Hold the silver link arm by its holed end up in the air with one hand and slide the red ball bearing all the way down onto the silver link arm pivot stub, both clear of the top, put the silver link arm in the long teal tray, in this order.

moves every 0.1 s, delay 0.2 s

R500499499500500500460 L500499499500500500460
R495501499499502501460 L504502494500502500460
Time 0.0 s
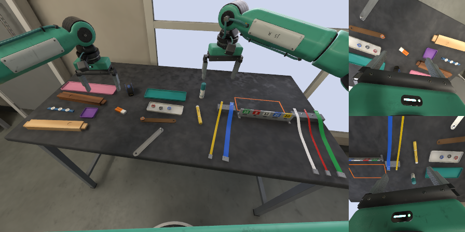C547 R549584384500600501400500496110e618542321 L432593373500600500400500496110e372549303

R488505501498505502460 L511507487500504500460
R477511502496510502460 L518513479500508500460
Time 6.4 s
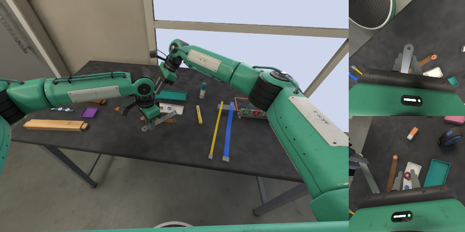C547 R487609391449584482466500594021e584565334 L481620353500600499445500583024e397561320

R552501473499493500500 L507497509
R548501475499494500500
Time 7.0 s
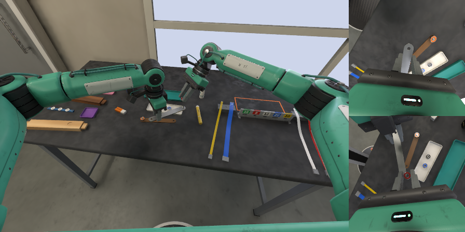C547 R514609378450583476456500590021e608567327 L485619360500600500454500589024e401561322

hold
hold
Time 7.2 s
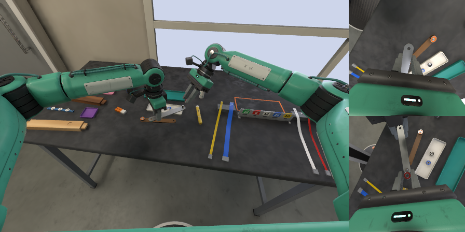C547 R518609377450583474455500589021e611568325 L485619360500600500454500589024e401561322

R500499498501500500500
hold
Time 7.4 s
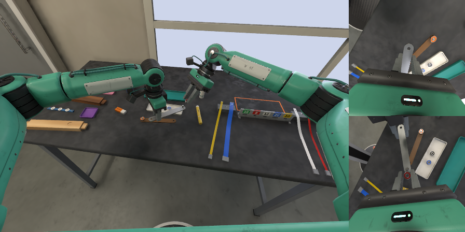C547 R518609377451583474455501589021e611568325 L485619360500600500454500589024e401561322

hold
L500499499
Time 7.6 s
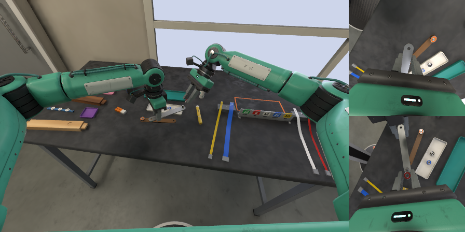C547 R518609377451583475454500589021e611568325 L485619360500600500454500589024e401561322

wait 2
R499499499
L499499499
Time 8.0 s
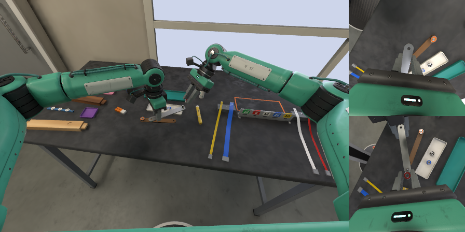C547 R518609377451583475454500589021e611568325 L485620360500600500454500589024e401561322

R499500499
hold
hold
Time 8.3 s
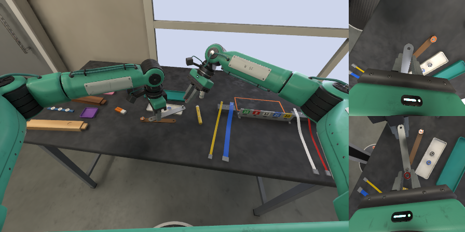C547 R517609377451583475454500589021e611568325 L485620360500600500454500589024e401561322

hold
R494500496e495498503
R488501494
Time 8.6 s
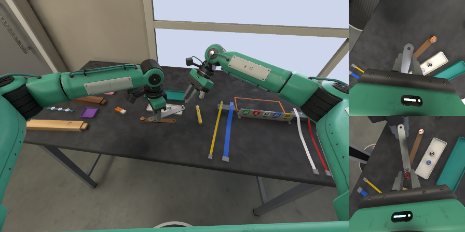C547 R517609377451583475455500589021e611568325 L485620360500600500454500589024e401561322

R487502493500500500500
R489504494
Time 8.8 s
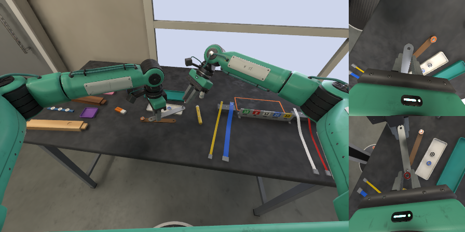C547 R516609376451583475454500589021e611567325 L485619360500600500454500589024e400561322

R494505496
R498505497
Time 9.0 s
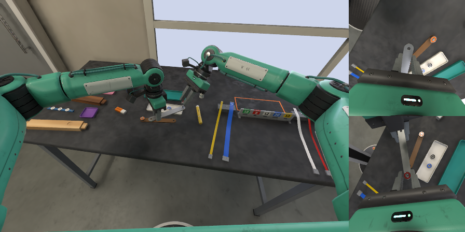C547 R513610375451583475455500589021e609567326 L485619360500600500454500589024e401561322

hold
hold
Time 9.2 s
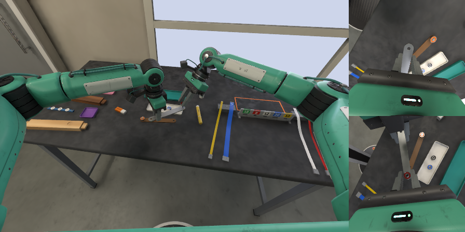C547 R512611375451583475454500589021e609568326 L485619360500600500454500589024e401561322

hold
hold
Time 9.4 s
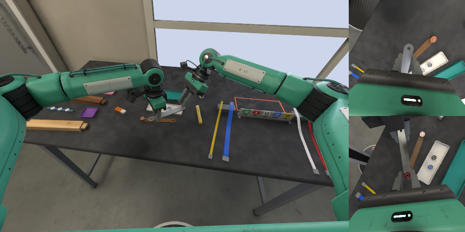C547 R512612374451583475454500589021e609568326 L485619360500600500454500589024e401561322

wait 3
R500501499
R501502499
R500502499
R500501499
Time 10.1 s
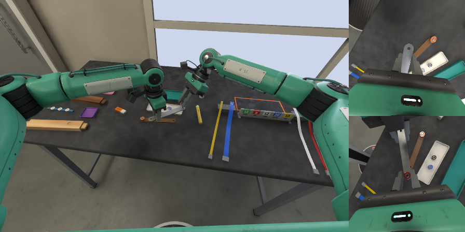C547 R512612374451583475455500589021e609568326 L485619360500600500454500589024e401561322

R499501499
hold
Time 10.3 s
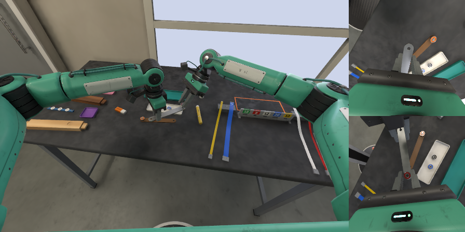C547 R513613374451583475455500589021e609569326 L485619360500600500454500589024e401561322

hold
R500500498 L500498499501501499500
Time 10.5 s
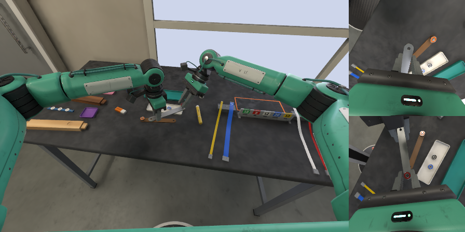C547 R512613375450583475455500589021e609569326 L485619360500600500454500589024e401561322

R499500498
hold
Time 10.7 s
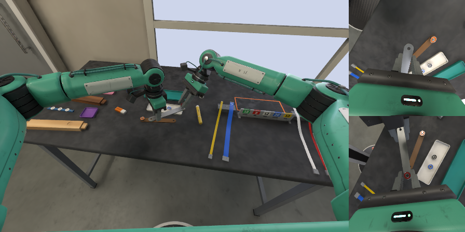C547 R512613374451583475454500589021e609569326 L485619360500600500454500589024e401561322

R500500499
R500501499
hold
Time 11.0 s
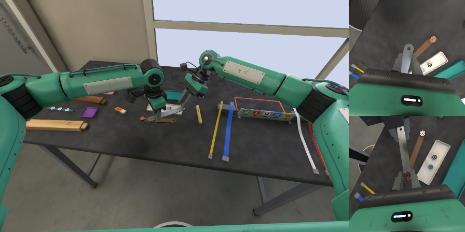C547 R512613374451583475455500589021e609569326 L485619360500600500454500589024e400561322

R500501499
hold
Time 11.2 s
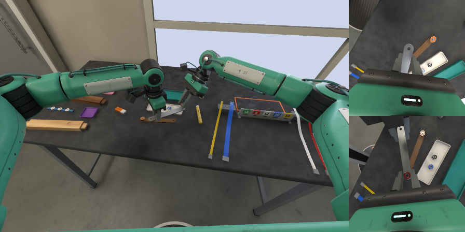C547 R512614374451583475454500589021e609569326 L485619360500600500454500589024e400561322

hold
hold
